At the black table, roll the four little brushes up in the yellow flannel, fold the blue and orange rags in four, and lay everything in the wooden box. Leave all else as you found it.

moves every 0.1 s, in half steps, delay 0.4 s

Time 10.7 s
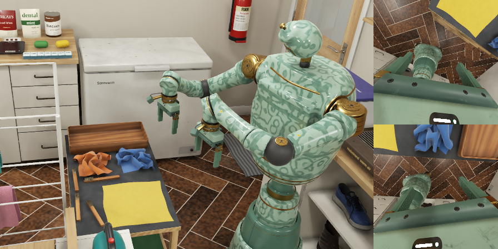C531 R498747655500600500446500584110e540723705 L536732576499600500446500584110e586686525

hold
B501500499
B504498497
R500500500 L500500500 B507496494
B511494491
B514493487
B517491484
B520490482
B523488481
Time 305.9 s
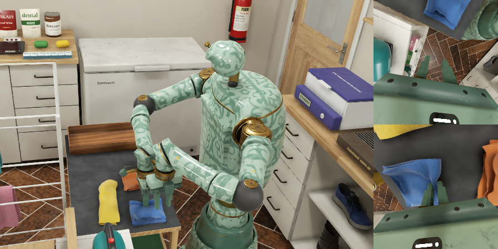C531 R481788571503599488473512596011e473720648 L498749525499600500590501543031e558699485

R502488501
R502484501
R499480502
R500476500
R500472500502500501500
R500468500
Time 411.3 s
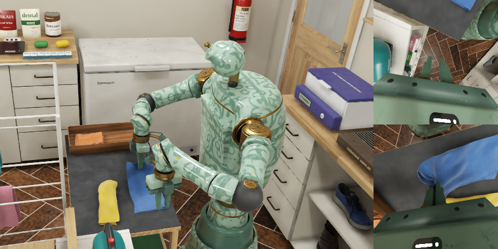C531 R473770612499600497528498404004e472733683 L498749525500600500590500543020e558700485

R499456502
R498454503502500501500
R495452504500500503500
R494452505500500503500
R495454507
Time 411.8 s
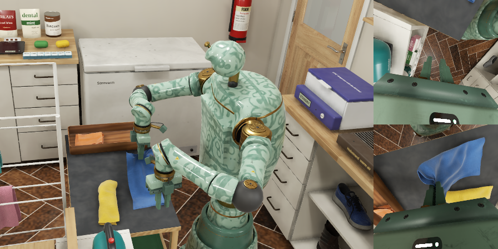C531 R472759611498600498527499404004e468724681 L498749525500600500590500543020e558700485

R494456508502500501500e494466501
R493456507500500503500
R491458509500500503500
R491460509
R491462513500502503500
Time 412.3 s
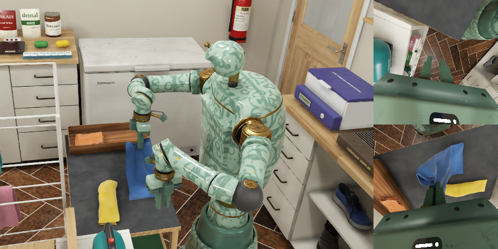C531 R471745613497600499528500404004e465710682 L498749525500600500590500543020e558700485

R488464516500504503500
R488464521499504502500
R485464524500506500500
R484468526500508500500
R484472526499508502500
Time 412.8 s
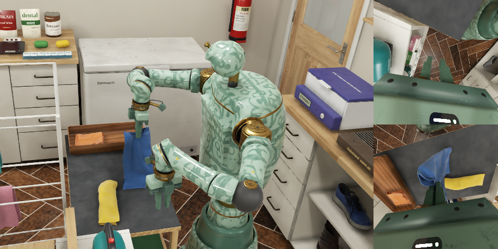C531 R469736615494600499527501404004e465703683 L498749525500600500590500543020e558700485

R487476522500506503500
R491480516502506501500e506470516
R494490508
R499496502
hold
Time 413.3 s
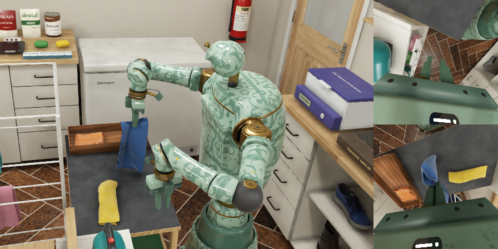C531 R465727621493600498521500402004e465696690 L498749525500600500590500543020e558700485

hold
hold
hold
hold
hold
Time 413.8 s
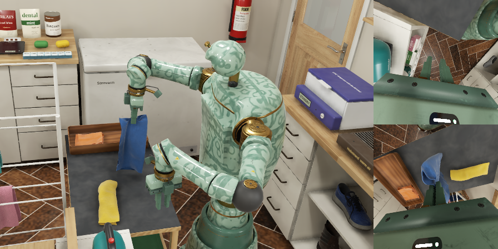C531 R464725623493600499519500402004e466692692 L498749525500600500590500543020e558699485

hold
hold
hold
hold
hold
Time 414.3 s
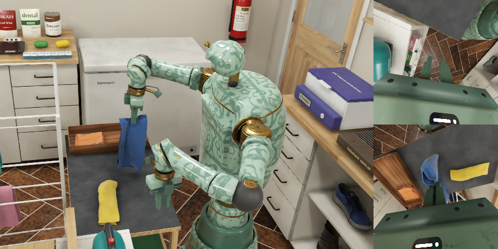C531 R464725623493600499519500402004e466692692 L498749525500600500590500543020e558699485

hold
hold
hold
hold
hold
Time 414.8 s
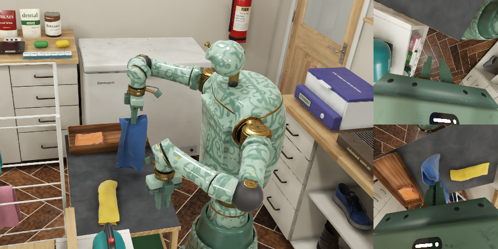C531 R464725623493600499519500402004e466692692 L498749525500600500590500543020e558699485

hold
hold
hold
hold
hold
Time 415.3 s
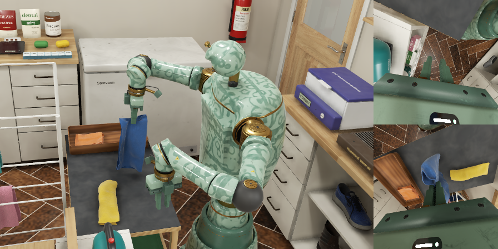C531 R464725623493600499519500402004e466692692 L498749525500600500590500543020e558699485

hold
hold
hold
hold
hold
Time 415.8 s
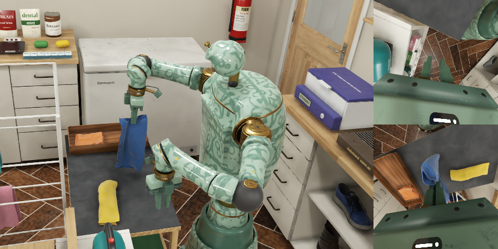C531 R464725623493600499519500402004e466692692 L498749525500600500590500543020e558699485

hold
R496494509499506502500
R492488519497512500500
R490482525497516500500
R489478526499518502500
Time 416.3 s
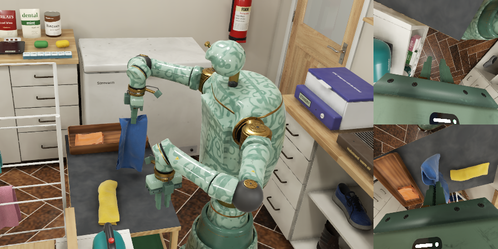C531 R464725623493600499519500402004e466692692 L498749525500600500590500543020e558699485

R485476528499522502500
R485478531499524502500
R483478534498524503500
R482480536498524503500
R483484534497524500500
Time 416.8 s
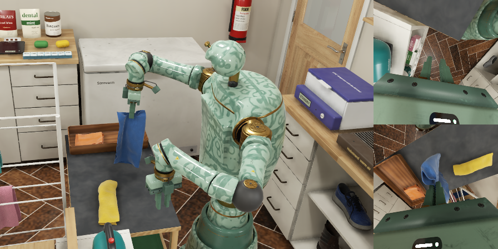C531 R461721628492600498506499400004e467689697 L498749525500600500590500543020e558699485

R483488534497524500500
R483492534497526500500
R483496534498528499500
R482498536498528499500
R482498539497528500500
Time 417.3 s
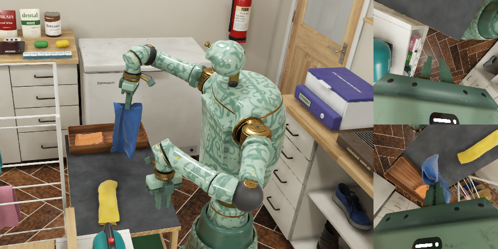C531 R456716637490599498483496401004e471685705 L498749525500600500590500543020e558699485

R481496540497530500500
R480496542498532499500
R480498542498532499500
R480498542497532500500
R481498540496532499500
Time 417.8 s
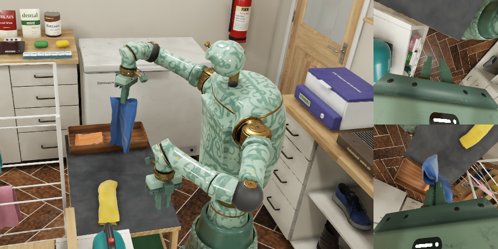C531 R451716647490599497459494409004e475684713 L498749525500600500590500543020e558699485

R479498539496532499500
R481498538497530500500
R482498536498528499500
R483498534498526499500
R484498533497524500500
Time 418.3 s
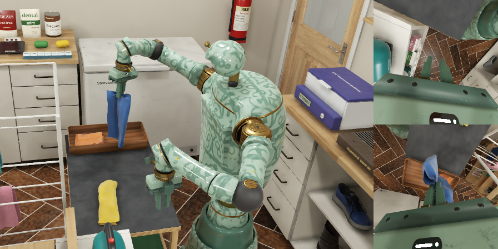C531 R445715658491600497434492426004e479684720 L498749525500600500590500543020e558699485

R484500530497524500500
R485500528498522499500
R485502528500522500500
R485504528498522499500
R485506528500522497500
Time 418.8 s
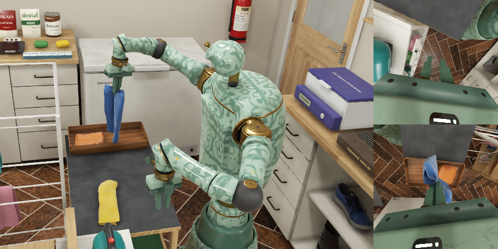C531 R440715667490599497417490445004e482684725 L498749525500600500590500543020e558699485

R486508527500520497500
R487508522500516497500
R489508519500514497500
R494508515501512498500
R496510512500508500500
